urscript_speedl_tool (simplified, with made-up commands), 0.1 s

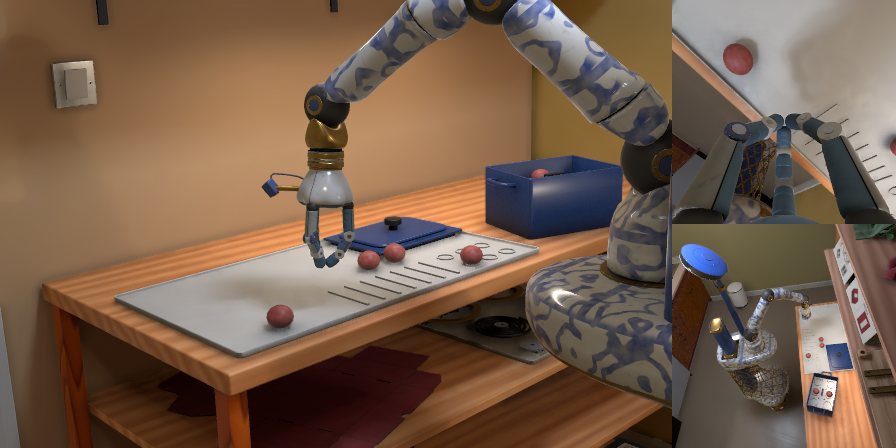R -38 411 1398, -7 99 -9, 51 11 85, 4, tips 0 -9 147, 9 5 147, -9 5 147. Base. Camera 505, -1 25 97, 100 4 0

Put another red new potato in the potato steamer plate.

speedl(in_tool([0.029, -0.141, 0.028, -0.05, 0.01, -0.07]), a=5)
rq_move(197)
set_thumb([0.000, -0.057, 0.002])
set_index([0.049, 0.029, 0.001])
set_middle([-0.048, 0.029, 0.002])
set_base([0.000, 0.000, 0.00])
